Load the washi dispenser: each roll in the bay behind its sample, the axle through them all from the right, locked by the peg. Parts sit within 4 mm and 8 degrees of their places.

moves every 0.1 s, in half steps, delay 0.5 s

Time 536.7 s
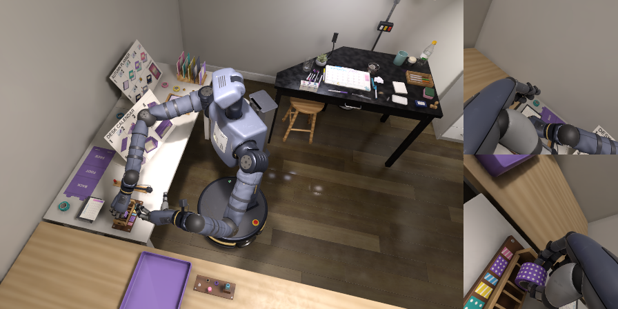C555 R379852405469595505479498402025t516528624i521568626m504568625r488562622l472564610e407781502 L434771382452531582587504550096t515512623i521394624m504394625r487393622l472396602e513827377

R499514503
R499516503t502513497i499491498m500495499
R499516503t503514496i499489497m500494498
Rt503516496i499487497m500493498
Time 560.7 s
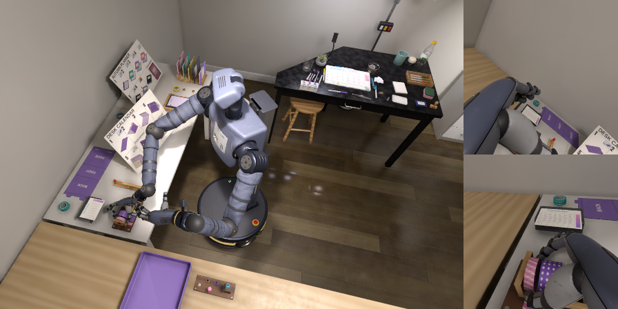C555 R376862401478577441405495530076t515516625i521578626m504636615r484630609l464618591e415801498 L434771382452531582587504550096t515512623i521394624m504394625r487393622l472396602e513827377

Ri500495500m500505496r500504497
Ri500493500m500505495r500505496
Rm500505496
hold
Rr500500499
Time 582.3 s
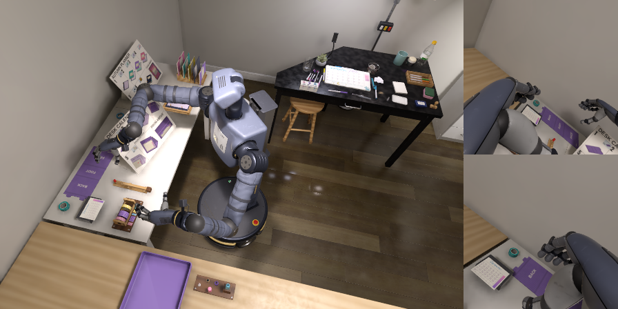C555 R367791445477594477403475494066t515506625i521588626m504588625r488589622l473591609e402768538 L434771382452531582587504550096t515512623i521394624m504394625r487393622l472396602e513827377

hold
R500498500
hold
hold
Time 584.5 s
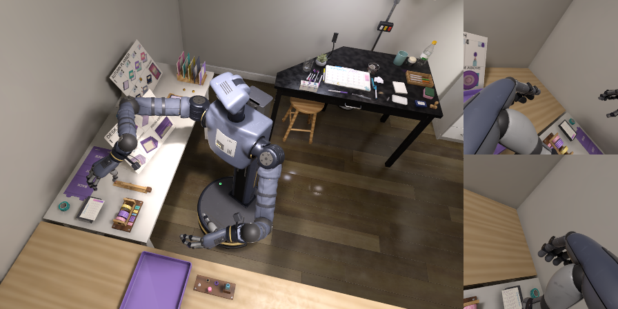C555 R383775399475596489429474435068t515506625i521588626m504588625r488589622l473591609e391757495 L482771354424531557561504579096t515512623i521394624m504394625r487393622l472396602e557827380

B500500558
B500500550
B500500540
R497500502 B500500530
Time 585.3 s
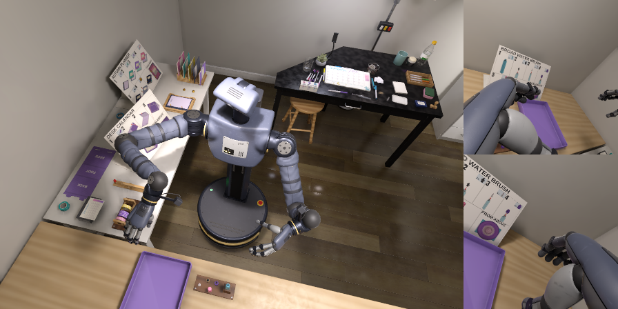C555 R431775348481596480461474412068t515506625i521588626m504588625r488589622l473591609e400757440 L540771347407531522524504597096t515512623i521394624m504394625r487393622l472396602e598827402

L499498503 B478500500
B468500500
B460500501
B452500501
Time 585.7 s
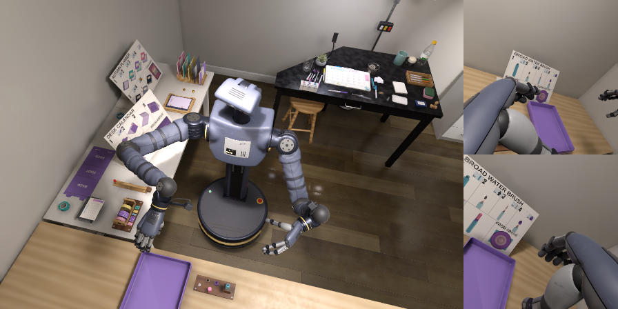C555 R440775343482596479467474409068t515506625i521588626m504588625r488589622l473591609e403758432 L548771349406531516518504598096t515512623i521394624m504394625r487393622l472396602e603827406

B445500501
R501498502 B440500500
B435500500
B432500501
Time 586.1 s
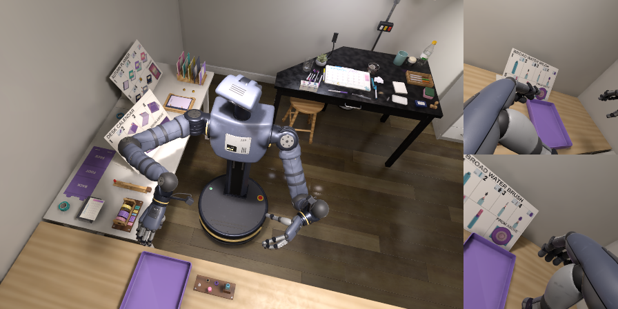C555 R441776351482596479466474410068t515506625i521588626m504588625r488589622l473591609e404757441 L549771356406531516518503598096t515512623i521394624m504394625r487393622l472396602e604827414

B430500501
B429500501
B430500501
B433500501
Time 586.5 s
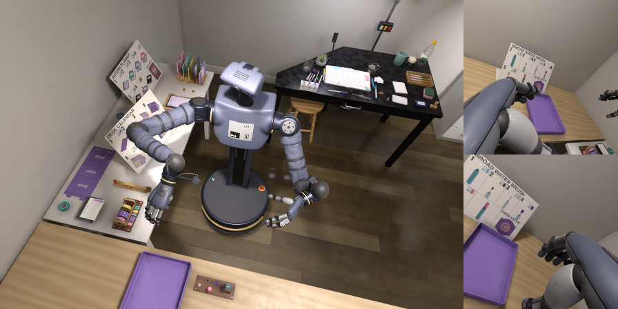C555 R445776373482596479466474410068t515506625i521588626m504588625r488589622l473591609e409757463 L554771379406531516518504598096t515512623i521394624m504394625r487393622l472396602e609827437

B437500501
B441500500
B447500500
B454500500
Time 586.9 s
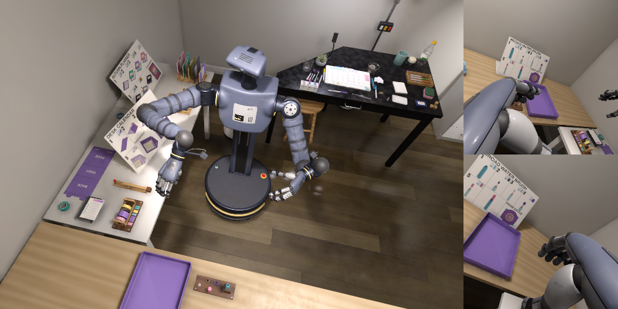C555 R451775403482596479466474410068t515506625i521588626m504588625r488589622l473591609e414757492 L560771408406531515517504598096t515512623i521394624m504394625r487393622l472396602e614827466

B463500501
B472500501
B481500500
B491500499
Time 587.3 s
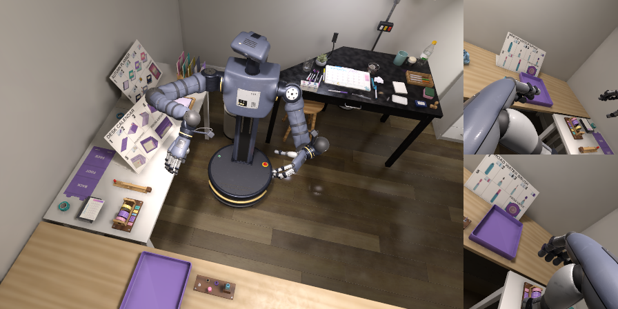C555 R457775430482596479466474410068t515506625i521588626m504588625r488589622l473591609e420757518 L565771435406531515517504598096t515512623i521394624m504394625r487393622l472396602e620827493

B498500493
B500500480
R497502499 B500500462
L495498503 B500500446
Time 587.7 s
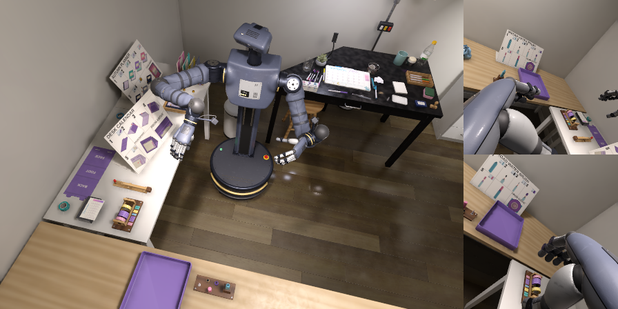C555 R460775446482596478466474410068t515506625i521588626m504588625r488589622l473591609e423757534 L568771452406531515517504598096t515512623i521394624m504394625r487393622l472396602e623827510

R493498507 B500500436
L494498502 B500500433
B501500436
B500500444
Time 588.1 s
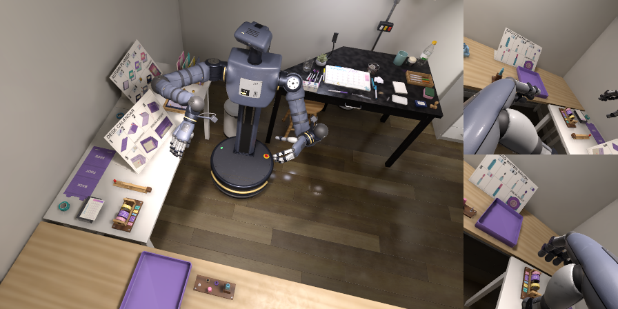C555 R456775451481596480463474411068t515506625i521588626m504588625r488589622l473591609e420757544 L564771453407531518521503598096t515512623i521394624m504394625r487393622l472396602e619827508

B500500457
L504500502 B500500474
R504498500 L506500501
R506500494
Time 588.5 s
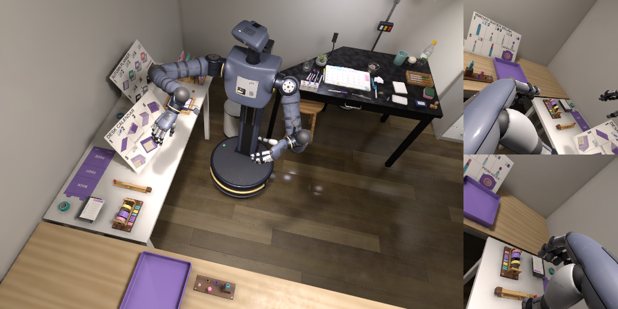C555 R430775471478596483447474419068t515506625i521588626m504588625r488589622l473591609e413758569 L537771453412531536538504592096t515512623i521394624m504394625r487393622l472396602e601827496

L505502497
hold
hold
hold
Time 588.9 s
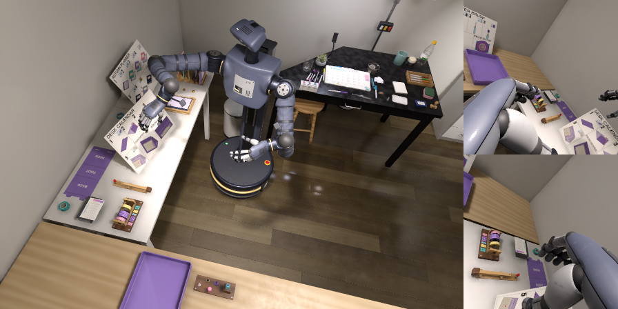C555 R417775485477596486439474425068t515506625i521588626m504588625r488589622l473591609e411758581 L521771455416531545548504587096t515512623i521394624m504394625r487393622l472396602e592827491

hold
hold
R481498522503498505500
R458496546508496509500
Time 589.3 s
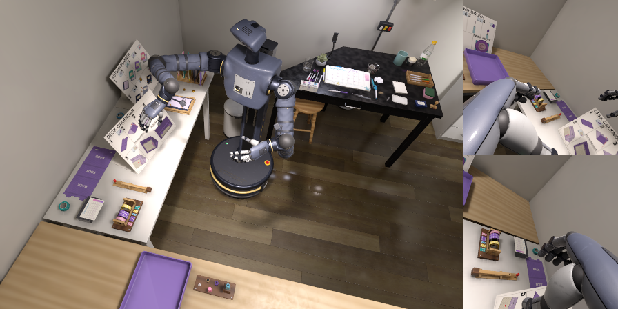C555 R418775484476596486439474425068t515506625i521588626m504588625r488589622l473591609e412758580 L522771454416531545548504588096t515512623i521394624m504394625r487393622l472396602e593827491

R435496570511496514500
R425496584512496516500
R420496590512496516500
R418496591513498513500e492502595
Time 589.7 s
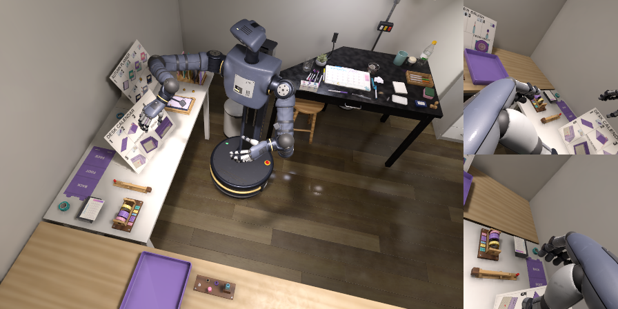C555 R418775484476596486439474425068t515506625i521588626m504588625r488589622l473591609e412758580 L522771454416531545548504588096t515512623i521394624m504394625r487393622l472396602e593827491

R417500593514500510500
R418502595513502509500
R417504596510506505500
R416508594509510499500
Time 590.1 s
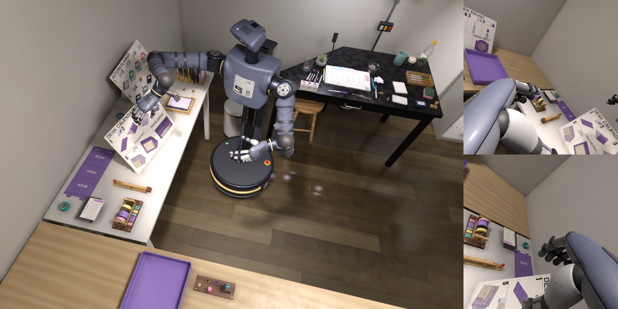C555 R406775497468594492443474422068t515506625i521588626m504588625r488589622l473591609e408759593 L522771454416531545548504588096t515512623i521394624m504394625r487393622l472396602e593827491

R418512595507516493500
R419514597504522488500
R421520596500530478500
R425528594495538470500
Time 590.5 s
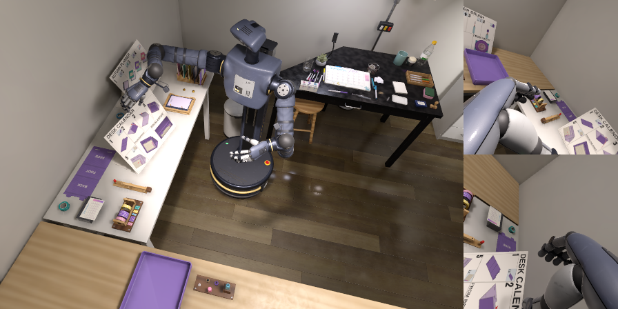C555 R388774517460592500446477419068t515506625i521588626m504588625r488589622l473591609e408761613 L522771454416531545548504588096t515512623i521394624m504394625r487393622l472396602e593827491

R429540593493542467500
R430554590494542468500
R434568585498536475500
R439580579500528486500
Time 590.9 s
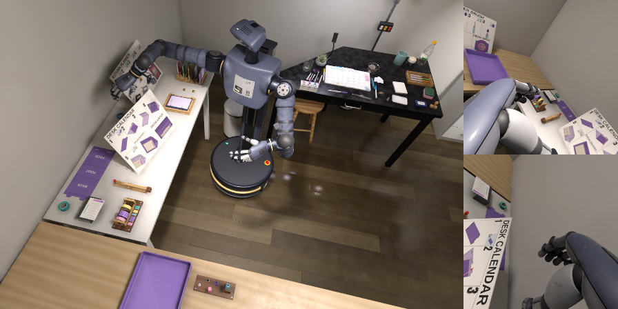C555 R368777541467594510434484427068t515506625i521588626m504588625r488589622l473591609e411765630 L522771454416531545548504588096t515512623i521394624m504394625r487393622l472396602e593827491

R446590568505520497500
R452598562508512505500
R458604553510506512500
R461610546512500519500
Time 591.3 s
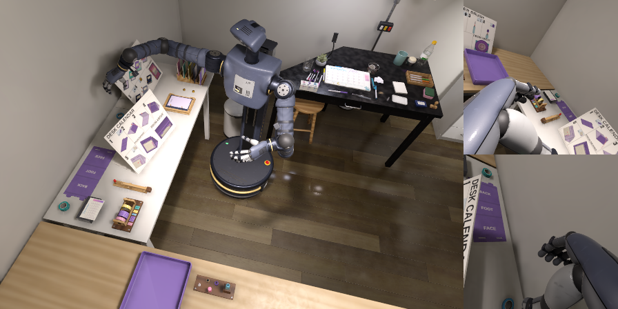C555 R356786558491599512415498447068t515506625i521588626m504588625r488589622l473591609e412766634 L522771454416531545548504588096t515512623i521394624m504394625r487393622l472396602e593827491

R465614539512496519500
R469618534512496519500
R475620528510498515500
R481618522508498512500
